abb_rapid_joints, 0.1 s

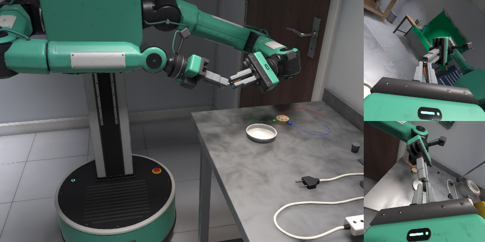R joints 90 -2 -93 88 -93 21 -36, 496 347 993, 2 91 -41, 78 25 58, 10. L joints -17 67 21 109 149 -61 142, 487 388 988, 36 -93 -9, -71 -34 62, 11. Torso joints 544. Camera 1351 75 1369, -86 16 -49, 19 98 0
T_ROB_R: MoveAbsJ [90.0,-2.3,-93.4,87.7,-93.4,21.0,-35.7], vmax, fine, tool0;
T_ROB_R: g_MoveTo 9.8;
T_ROB_L: MoveAbsJ [-16.9,67.5,21.0,108.8,148.6,-60.7,142.4], vmax, fine, tool0;
T_ROB_L: g_MoveTo 10.5;
Set_torso [543.6];

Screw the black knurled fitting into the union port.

T_ROB_R: g_MoveTo 0.4;
T_ROB_L: MoveAbsJ [-16.9,67.5,20.8,108.8,148.9,-60.6,143.0], vmax, fine, tool0;
T_ROB_L: g_MoveTo 6.5;
